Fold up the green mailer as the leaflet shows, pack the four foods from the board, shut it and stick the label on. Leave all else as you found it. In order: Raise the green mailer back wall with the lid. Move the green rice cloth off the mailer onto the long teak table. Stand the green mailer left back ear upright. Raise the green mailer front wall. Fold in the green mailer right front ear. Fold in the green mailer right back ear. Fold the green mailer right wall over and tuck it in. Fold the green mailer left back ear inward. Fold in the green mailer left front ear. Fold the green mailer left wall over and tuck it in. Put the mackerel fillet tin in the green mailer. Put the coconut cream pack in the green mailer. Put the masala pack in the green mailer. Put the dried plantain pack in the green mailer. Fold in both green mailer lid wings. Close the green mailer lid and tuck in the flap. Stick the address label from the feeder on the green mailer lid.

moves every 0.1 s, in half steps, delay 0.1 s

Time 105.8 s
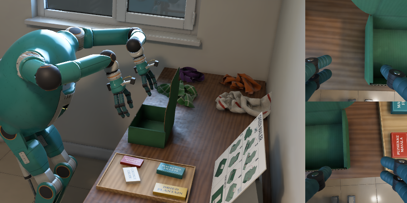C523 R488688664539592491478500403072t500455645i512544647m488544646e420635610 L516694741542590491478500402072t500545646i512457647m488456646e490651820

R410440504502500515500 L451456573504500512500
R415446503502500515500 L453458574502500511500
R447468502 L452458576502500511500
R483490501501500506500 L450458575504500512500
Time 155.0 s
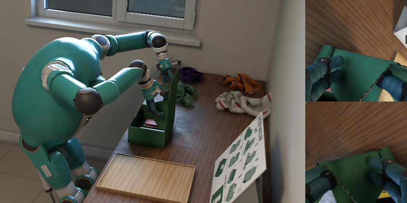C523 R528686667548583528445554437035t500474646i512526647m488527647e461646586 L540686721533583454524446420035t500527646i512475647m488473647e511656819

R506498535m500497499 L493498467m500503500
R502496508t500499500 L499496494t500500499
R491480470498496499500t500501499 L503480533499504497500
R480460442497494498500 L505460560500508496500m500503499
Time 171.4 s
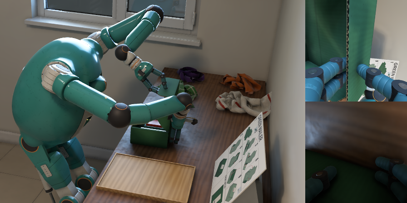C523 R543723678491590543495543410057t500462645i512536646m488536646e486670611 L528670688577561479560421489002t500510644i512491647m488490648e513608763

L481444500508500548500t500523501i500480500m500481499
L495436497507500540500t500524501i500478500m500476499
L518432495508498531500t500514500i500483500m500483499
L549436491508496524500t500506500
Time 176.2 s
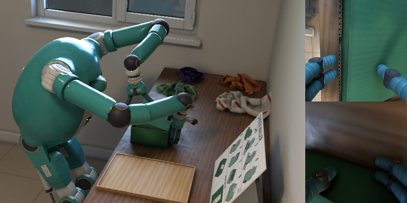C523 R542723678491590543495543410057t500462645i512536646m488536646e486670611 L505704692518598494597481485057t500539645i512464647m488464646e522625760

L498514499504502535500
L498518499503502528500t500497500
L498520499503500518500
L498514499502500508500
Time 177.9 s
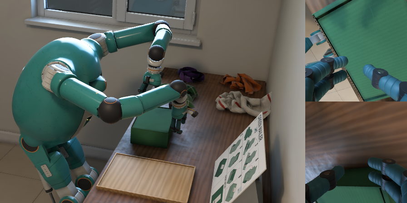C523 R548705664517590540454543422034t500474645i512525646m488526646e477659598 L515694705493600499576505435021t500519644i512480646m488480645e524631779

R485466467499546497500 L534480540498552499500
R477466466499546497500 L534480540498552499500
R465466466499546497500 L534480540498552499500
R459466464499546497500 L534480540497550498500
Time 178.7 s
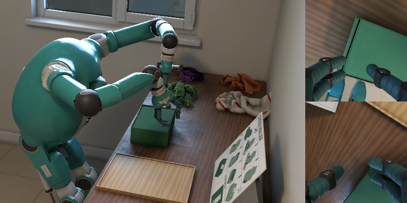C523 R536689649543589517417546470036t500473645i512526646m488527646e459647585 L530685723494600501507501400029t500524646i512478647m488477646e520632795

R472482480501526498500 L521488523499528497500
R493494493500510500500 L507498507501510498500
hold
hold
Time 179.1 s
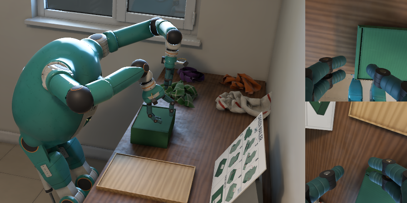C523 R529685644547588507413548488036t500473645i512526646m488527646e454643583 L535682728495600501484500401029t500524646i512478647m488477646e519632799

hold
hold
hold
hold
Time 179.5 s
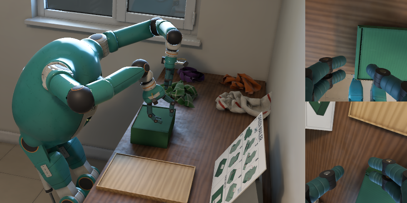C523 R530685644547588507413548488036t500473645i512526646m488527646e454643583 L535683728495600501484500401029t500524646i512478647m488477646e519632799

hold
L498500499 B500499500
B499496500
B499490500
B498485500
B498480501
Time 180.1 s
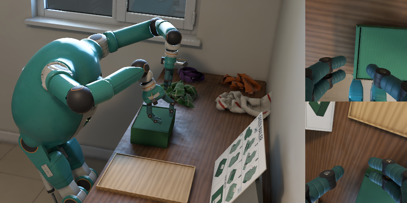C523 R529685643547588507413547487036t500473645i512526646m488527646e454643581 L534683727495600501484500401029t500524646i512478647m488477646e518632797

B498476501
L500500500 B497473501
B497470501
B497467501
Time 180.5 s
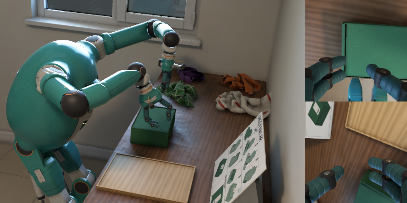C523 R526685633547588507413547487036t500473645i512526646m488527646e451643571 L531683717495600501484500401029t500524646i512478647m488477646e515632787

B496465501
B496464501
B496464501
B497465501
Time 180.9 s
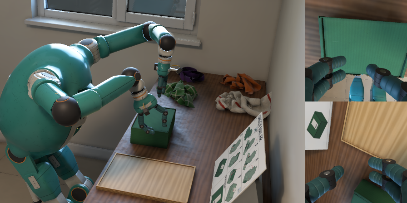C523 R521685618547588507413547487036t500473645i512526646m488527646e446643557 L525683702495600501484500401029t500524646i512478647m488477646e509632773

B497466501
B497467501
B497470501
B497473500
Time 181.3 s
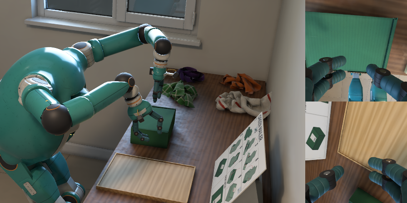C523 R516685604547588508413547487036t500473645i512526646m488527646e442643542 L521683688495600501485500401029t500524646i512478647m488477646e504632759

B497477500
B498481501
B499486501
B499491500
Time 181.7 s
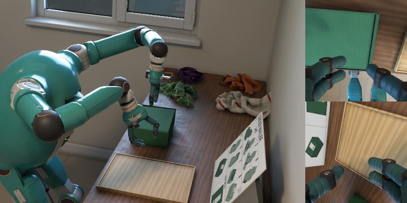C523 R513685594547588508413548487036t500473645i512526646m488527646e438643532 L517682678495600501485500401029t500524646i512478647m488477646e501632749

B499495500
hold
hold
hold
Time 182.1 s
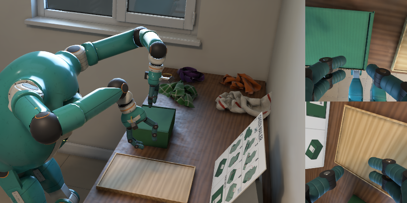C523 R512685592547588508413548487036t500473645i512526646m488527646e437643530 L516683676495600501485500401029t500524646i512478647m488477646e500632746

hold
hold
R514506459500506500500 L509502513
R531512418500510500500 L517506525
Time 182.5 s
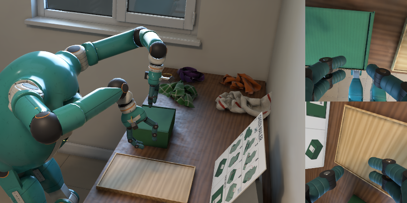C523 R513685591547588507413548487036t500473645i512526646m488527646e438643530 L516683676495600501485500401029t500524646i512478647m488477646e500632746

R537514405501512498500 L522508528
R537514405499512497500 L522508528
R534514406498512499500 L522508528
R534514406498512499500 L522508528
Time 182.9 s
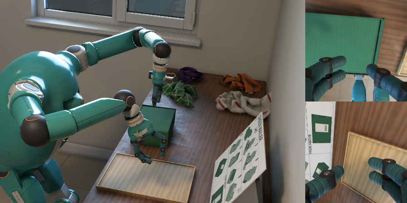C523 R520688570548588503412548495036t500473645i512526646m488527646e431645527 L521684683495600501485500401029t500524646i512478647m488477646e498634751

R536514407499512497500 L522508528
R537514405499512497500 L522508528
R535514404498512499500e500500500 L522506528500502500500
R534514406498512499500e508502503 L521506530
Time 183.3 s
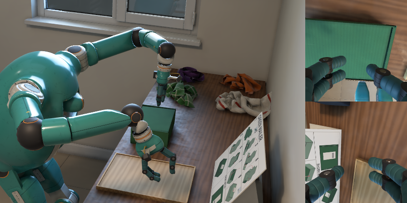C523 R528692548549587499413549503036t500473645i512526646m488527646e429647526 L526686689495600501485500401029t500524646i512478647m488477646e497635754

R535512408499512497500 L519508529
R535516408501512498500 L521508527
R536514407498512499500 L522508528
R536512407498512499500 L522508528
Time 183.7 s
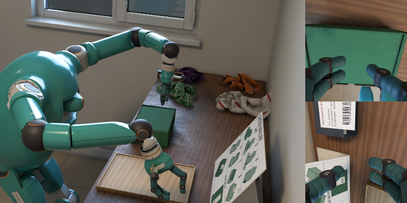C523 R536695527549587495413549511036t500473645i512526646m488527646e432648527 L531688695495600501484500401029t500524646i512478647m488477646e495636757

R534514406499512497500 L522508528
R533512412499512497500 L519506526
R520506446498508499500 L511504516
R508502484
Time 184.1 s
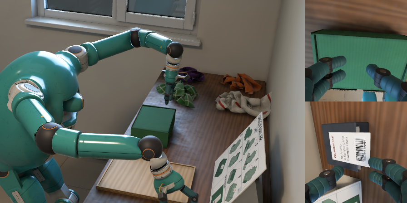C523 R543698508549587491415550518036t500473645i512526646m488527646e441652531 L535689701495600501484500401029t500524646i512478647m488477646e494637760

hold
L500500500
hold
hold
hold
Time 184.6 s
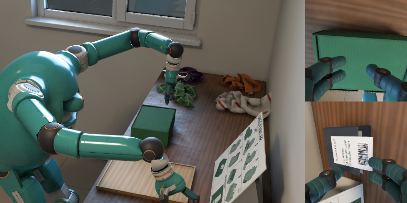C523 R543698507549587490415550518036t500473645i512526646m488527646e442653531 L535689701495600501484500401029t500524646i512478647m488477646e494637760

L503500499
hold
hold
hold
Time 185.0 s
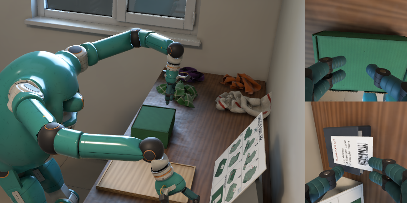C523 R543698507549587490415550518036t500473645i512526646m488527646e442653531 L535689701495600501484500401029t500524646i512478647m488477646e494637760

R499540494
R499578490500502500500
R507576493
R515548495
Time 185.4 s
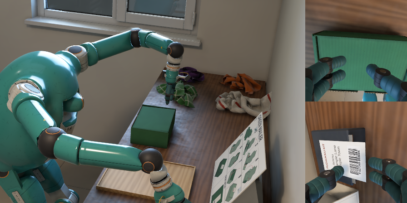C523 R543709506548587489415550519036t500473645i512526646m488527646e442656531 L535689701495600501484500401029t500524646i512478647m488477646e494637760

R522524495
R527508496
R518500497
hold
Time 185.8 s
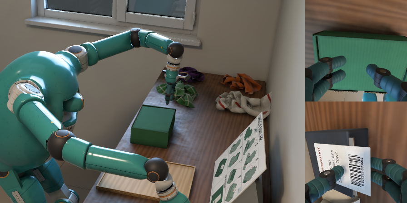C523 R548713505549587490415550518036t500473645i512526646m488527646e448660535 L535689701495600501484500401029t500524646i512478647m488477646e494637760

hold
hold
R500498500t500504500i500495500m500496500
hold
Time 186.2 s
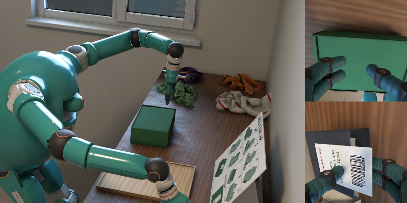C523 R548713505549587489415550518036t500473645i512526646m488526646e449660536 L535689701495600501484500401029t500524646i512478647m488477646e494637760

R497496501t500504500i500495500m500496500
Rt500504500i500495500m500496500
R494498501t500504500i500495500m500496500
R494500501t500504500i500495500m500496500
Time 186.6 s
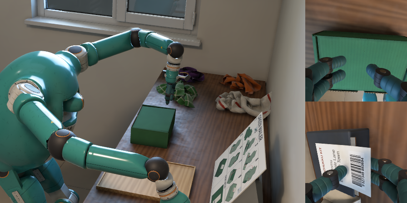C523 R548713505549587489415550518025t500479645i512519646m488522646e448660535 L535689701495600501484500401029t500524646i512478647m488477646e494637760

R496498500t500504500i500495500m500496500
R497498501t500504500i500495500m500496500
R496500502t500504500i500495500m500496500
R494500501t500504500i500495500m500496500
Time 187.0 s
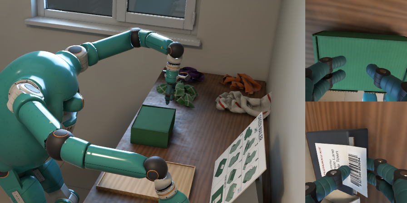C523 R547712505549587489415550518015t500484645i512514647m488517646e447660534 L535689701495600501484500401029t500524646i512478647m488477646e494637760

R496498500t500504500i500495500m500496500
R496498500t500504500i500495500m500496500
R496500502t500504500i500495500m500496500
R496500502t500504500i500495500m500496500
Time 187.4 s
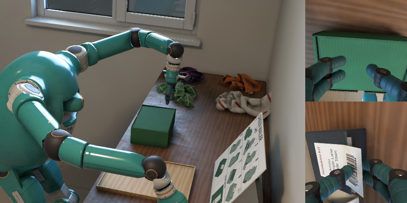C523 R546712505549587489415550518005t500488645i512508647m488512646e446659533 L535689701495600501484500401029t500524646i512478647m488477646e494637760

R497500501t500499500i500499500m500495500
Rm500495500
Ri500500499m500495500
R500496500t500503499i500497499m500499500
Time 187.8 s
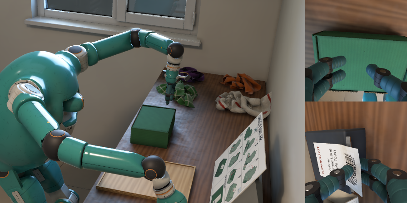C523 R545712506549587489415550518003t500487646i512507647m488508647e445659533 L535689701495600501484500401029t500524646i512478647m488477646e494637760

R500476500t500507498i500494498m500498499
R497454501499500497500t500511496i500491497m500495497
R494434501498500492500t500510495i500491496m500494496
R489422502497498486500t500509496i500492496m500493497
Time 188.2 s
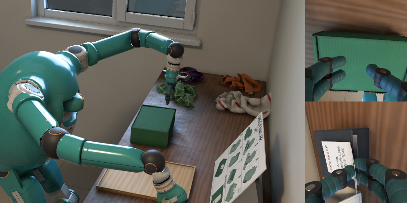C523 R545705506550586489416551518000t500491645i512504646m488506646e444657532 L536689701495600501484500401029t500524646i512478647m488477646e494637760

R486424510498498485500i500491496m500495498
R487436525497500486500
R487456551499500490500m500494497
R486474574499498494500i500492497
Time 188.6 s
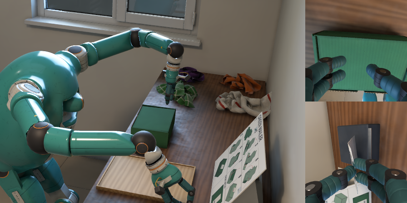C523 R542689510559580487422561516000t500492644i512503646m488506646e435651528 L535689701495600501484500401029t500524646i512478647m488477646e494637760

R484490592499498497500
R483496601
R484500604e496488500
R486500605501498498500e505486503
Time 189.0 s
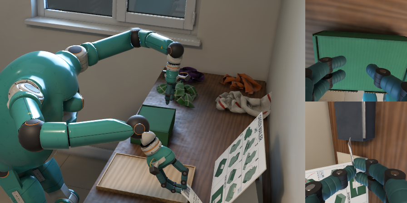C523 R539687530561578487423562516000t500491644i512503646m488505645e430648526 L535689701495600501484500401029t500524646i512478647m488477646e494637760

R484500604e511496505
R484500604e519502507
R484502606
R484500604
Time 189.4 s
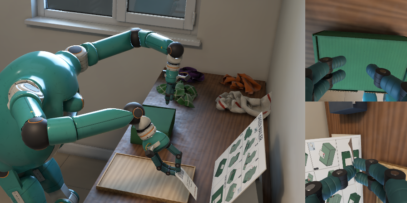C523 R536687554562578488424563515000t500491644i512503646m488505645e432647527 L535689701495600501484500401029t500524646i512478647m488477646e494637760

R484500604500498500500
R486500605
R486500605
R484500604500500500500e557502534
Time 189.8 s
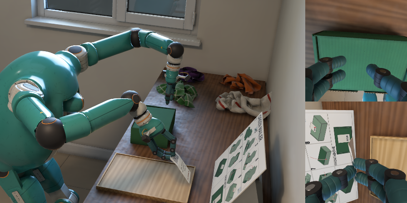C523 R532687577562577488424564515000t500491644i512503646m488505645e441648531 L535689701495600501484500401029t500524646i512478647m488477646e494637760

R483500605e560498540
R483500605500498500500t500507497i500491495
R486498605
R484502604500500500500
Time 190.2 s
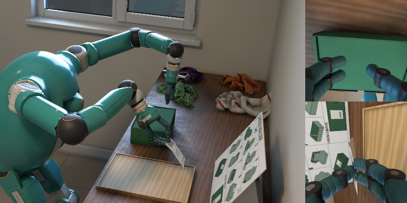C523 R529686600563577488425564514000t500491644i512503646m488505645e454649540 L535689701495600501484500401029t500524646i512478647m488477646e494637760

R484500604499500497500
R483500605
R483500605e556494583
R484498604500498500500e549490586
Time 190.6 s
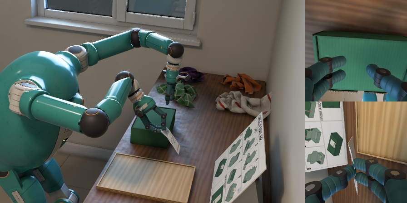C523 R525686624564576488425565514000t500491644i512503646m488505645e469650556 L535689701495600501484500401029t500524646i512478647m488477646e494638760

R484498604e543494592
R484500604e539492596
R484500606501500498500e529468599
R483502605e521464601
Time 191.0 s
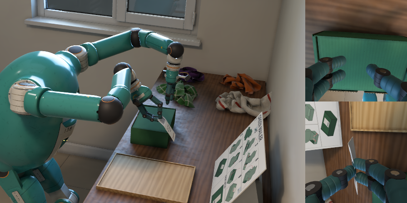C523 R522686647564576488425565513000t500491644i512503646m488505645e479648576 L535690701495600501484500401029t500524646i512478647m488477646e494637760

R483496605501498498500e511460597
R482500602e505472603
R484498604e501486603
R484500604501498498500
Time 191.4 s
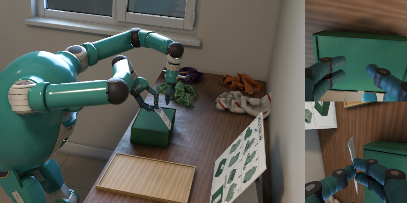C523 R518686670565575488426566513000t500491644i512503646m488505645e482640599 L535689701495600501484500401029t500524646i512478647m488477646e494638760

R484500604
R485498597
R490498560
hold
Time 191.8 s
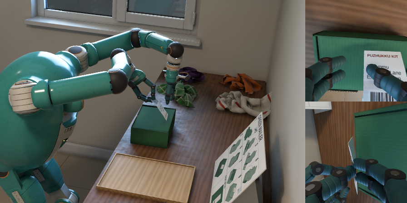C523 R515686692566575489426567512000t500491644i512503646m488505645e480640621 L535689701495600501484500401029t500524646i512478647m488477646e494638760

R501500498
hold
hold
hold
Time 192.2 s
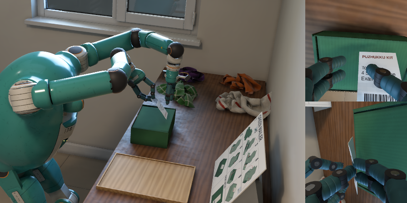C523 R515686692566575489427567513000t500491644i512503646m488505645e479640624 L535689701495600501484500401029t500524646i512478647m488477646e494638760

R492528502
R485556505 L499502497e497492501
R482560505 L492518486
R483552504 L486534474
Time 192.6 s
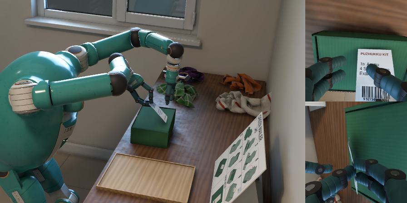C523 R513693693566574489427567512000t500491644i512503646m488505645e480643624 L535690701495600501484500401029t500524646i512478647m488477646e494637760

R485548502 L483546468
R486540500 L485544467
R486536500 L485542471
R489532502 L487540475
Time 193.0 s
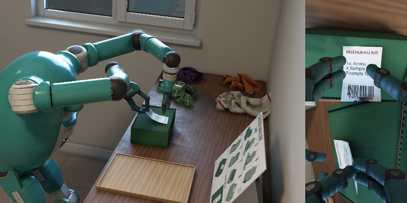C523 R509703693566574489427567513000t500491644i512503646m488505645e480649626 L532699694495600501484501401029t500524646i512478647m488477646e497640757

R493520503 L491536485
L498530496
L500524500
Rt500506498m500493497 L500522500
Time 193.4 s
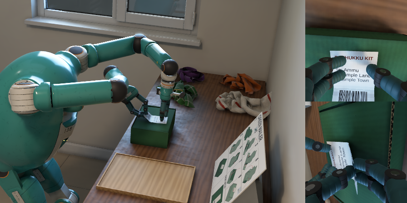C523 R508707694566574489427567513000t500491644i512503646m488505645e480652626 L530707691495600501484500401029t500524646i512478647m488477646e498644756

L500518500500502500500
L500518500
Lt500501500i500499501
hold
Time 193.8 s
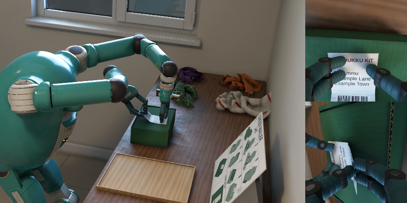C523 R508707693566574489427567513000t500491645i512503646m488505645e480651626 L530708691496600501484500401029t500523645i512477646m488477646e498645756

hold
hold
Li500499502
Lt500502501
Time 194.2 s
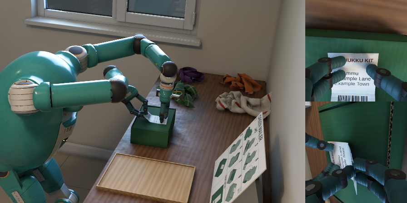C523 R508707693566574489427567513000t500491645i512503646m488505645e480652626 L530708691496600501484501401029t500523645i512477645m488477646e498645756

R504500500
hold
hold
Li500499503
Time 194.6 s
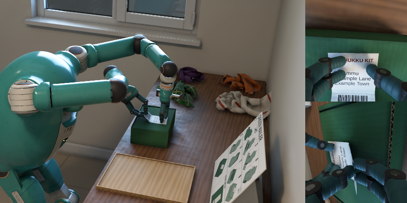C523 R508707693566574489427567512000t500491645i512503646m488505645e480652626 L530708691496600501484501401029t500523645i512477646m488477646e498645756

hold
Lt500502501
Rt500504499i500496498m500497499 Lt500502501i500498503
Rt500501500i500499500m500499500
Rt500498500i500501500m500502500 L500518500
